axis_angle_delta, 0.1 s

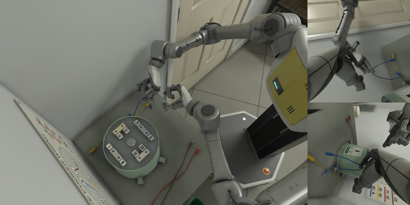R 657 -216 893, 81 23 -54, -28 96 0, 22, tips 15 24 122, 17 77 124, 7 47 80, -11 44 71. L 567 -134 971, 82 -29 -49, 32 95 -4, 23, tips 15 -23 122, 17 -78 124, 7 -47 80, -11 -43 71. Base. Camera 682 291 1820, -7 -44 -90, -98 21 -2

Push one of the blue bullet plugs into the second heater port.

right position: 0.0 0.0 0.0; gripper: 2.2; thumb: 0.0 0.0 0.0; index: 0.0 0.0 0.0; middle: 0.0 0.0 -0.1; ring: 0.0 0.0 0.0
left position: -1.5 0.2 -4.7; rotation: -0.13 -0.01 -0.99 3.5; gripper: 2.3; thumb: 0.0 0.0 0.0; index: 0.0 0.0 0.0; middle: 0.0 0.0 0.0; ring: 0.0 0.0 0.0
base: 0.0 0.0 0.0
